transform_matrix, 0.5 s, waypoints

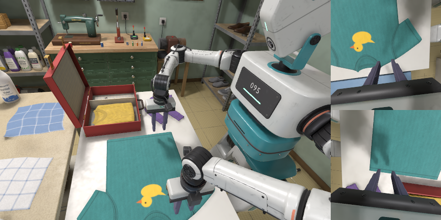R 439 -170 68, 0 0 -100, 100 0 0, 40. L 435 211 68, 0 0 -100, -100 -1 0, 40. Base. Camera 592 423 681, -22 -74 -63, -97 23 7
right matrix: -0.005 1.000 -0.002 0.439 1.000 0.005 0.002 -0.170 0.002 -0.002 -1.000 0.068; gripper: 0.040
left matrix: 0.007 -1.000 -0.003 0.435 -1.000 -0.007 0.000 0.211 0.000 0.003 -1.000 0.068; gripper: 0.040
base: 0.000 0.000 0.000

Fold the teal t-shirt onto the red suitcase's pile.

right matrix: -0.005 1.000 -0.001 0.443 1.000 0.005 0.002 -0.166 0.002 -0.001 -1.000 0.015
left matrix: 0.005 -1.000 -0.003 0.438 -1.000 -0.005 0.000 0.211 0.000 0.003 -1.000 0.015
